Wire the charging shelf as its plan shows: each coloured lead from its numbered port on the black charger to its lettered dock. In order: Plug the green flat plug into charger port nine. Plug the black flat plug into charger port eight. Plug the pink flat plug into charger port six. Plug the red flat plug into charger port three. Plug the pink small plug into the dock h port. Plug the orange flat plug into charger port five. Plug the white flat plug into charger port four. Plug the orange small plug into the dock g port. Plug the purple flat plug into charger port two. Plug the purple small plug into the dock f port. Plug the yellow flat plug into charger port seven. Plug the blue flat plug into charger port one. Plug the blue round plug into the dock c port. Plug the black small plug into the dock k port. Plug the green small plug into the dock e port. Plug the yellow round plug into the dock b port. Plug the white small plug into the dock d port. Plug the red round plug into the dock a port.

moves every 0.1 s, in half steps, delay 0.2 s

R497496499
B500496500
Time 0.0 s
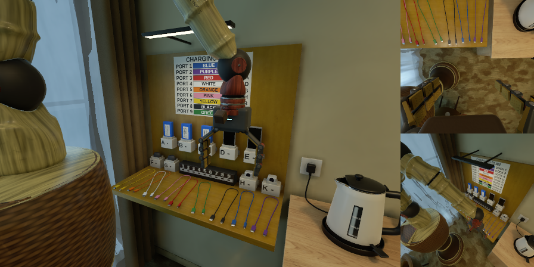C516 R521564376499600500590501457132e452417367

B500486500
B499474500
B499465500
B499459500
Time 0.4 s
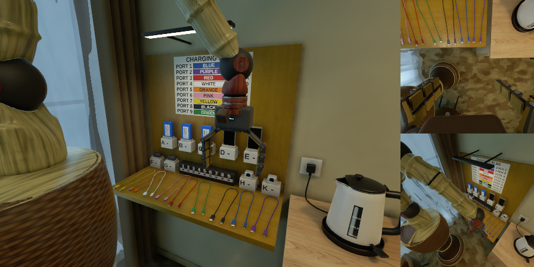C516 R525563374499600499590500457132e457417364

B499457499
B499460499
B499468500
B500479500
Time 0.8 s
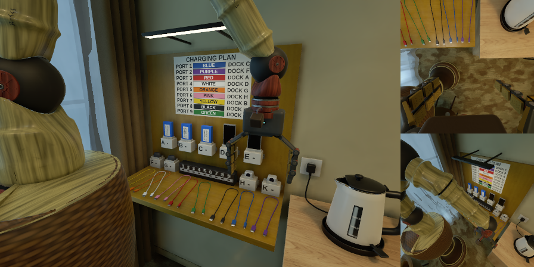C516 R543564364499600500590501457132e473417356

hold
hold
hold
hold
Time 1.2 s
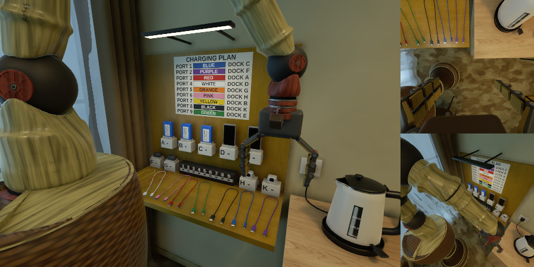C516 R546564363499600500590501457132e476416354

hold
hold
hold
hold
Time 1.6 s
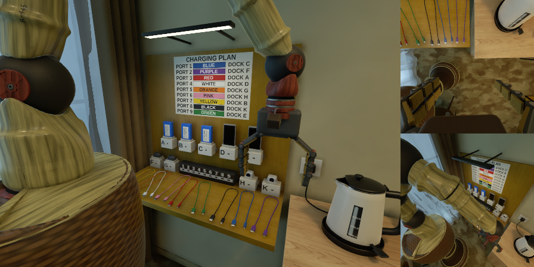C516 R547564362499600500590501457132e478417354

hold
hold
R478476518503500498500
R458456538510500496500
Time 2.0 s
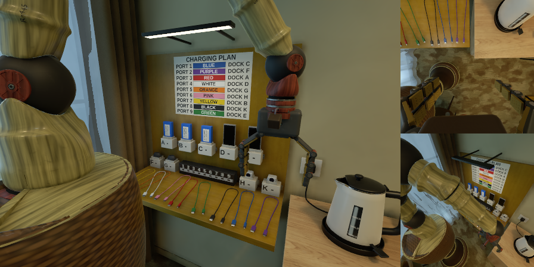C516 R546564363499600500590501457132e477417354

R442440554513500494500
R433434559513500494500
R433432562515500493500
R435432562516500495500
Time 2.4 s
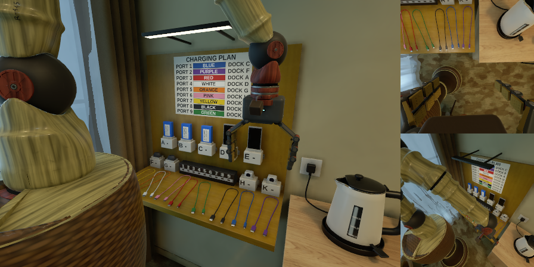C516 R538555371503600506590500457132e467411354

R438434563516500495500
R438434563514500496500
R434434563514500496500
R433432562516500495500
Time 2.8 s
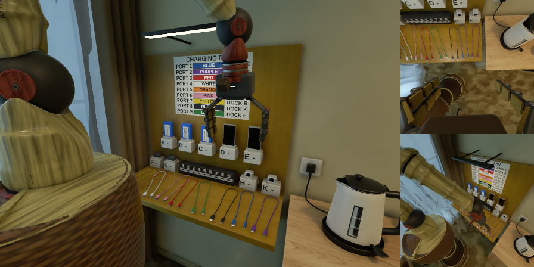C516 R524541385509598516590499456132e446403353

R431432563516500495500
R433432562517500497500
R434432563517500497500
R435432562516498495500
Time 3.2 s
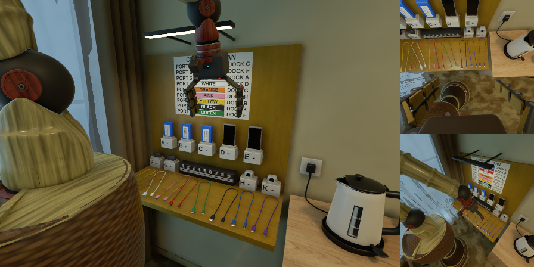C516 R511527399514596525590499455132e426399349

R435432562516498495500
R435432562517500497500
R435432562515500498500
R437432561516498495500
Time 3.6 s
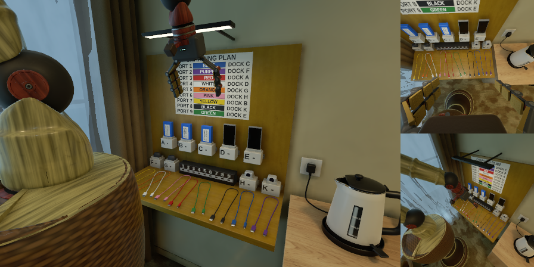C516 R495511414519591536589499455132e406399337

R437434561516498495500
R439436557514498496500
R445442551513498499500
R454450543513498499500
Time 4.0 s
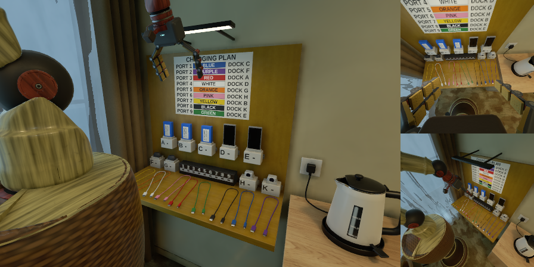C516 R482498427524586544589498455132e401401324

R466462533511498498500
R476472522
R486484511504500500500
R495492503
